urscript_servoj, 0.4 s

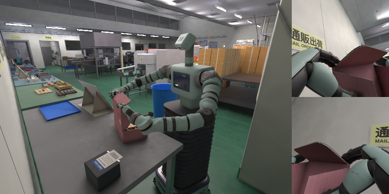R joints 49 52 -49 80 -11 42 89, 568 -114 213, 8 92 -39, 59 28 76, 65, tips 13 1 105, 18 80 105, 4 78 105. L joints 51 45 -45 71 -25 51 95, 579 97 214, 0 -92 -40, -57 33 -76, 66, tips 15 -1 105, 18 -79 105, 3 -78 105. Torso joints 291. Base. Camera 808 837 545, -43 -85 -31, -89 45 -1
servoj([0.8619, 0.9077, -0.8553, 1.3921, -0.1886, 0.7355, 1.5547]) # right
rq_move(48) # right
set_thumb([0.013, 0.001, 0.105]) # right
set_index([0.018, 0.080, 0.105]) # right
set_middle([0.004, 0.078, 0.105]) # right
servoj([0.8985, 0.7912, -0.7851, 1.2439, -0.4332, 0.8885, 1.6622]) # left
rq_move(48) # left
set_thumb([0.015, -0.001, 0.105]) # left
set_index([0.018, -0.079, 0.105]) # left
set_middle([0.003, -0.078, 0.105]) # left
set_torso([0.291])
set_base([0.000, 0.000, 0.0000])

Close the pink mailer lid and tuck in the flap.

servoj([0.7191, 0.8751, -0.7335, 1.4771, -0.2392, 0.7880, 1.2810]) # right
rq_move(47) # right
set_thumb([0.013, 0.000, 0.105]) # right
set_index([0.018, 0.078, 0.106]) # right
servoj([0.7695, 0.7692, -0.6814, 1.3393, -0.4630, 0.9364, 1.3887]) # left
rq_move(49) # left
set_thumb([0.013, -0.001, 0.105]) # left
set_middle([0.003, -0.079, 0.105]) # left
set_base([0.000, 0.000, -0.0002])
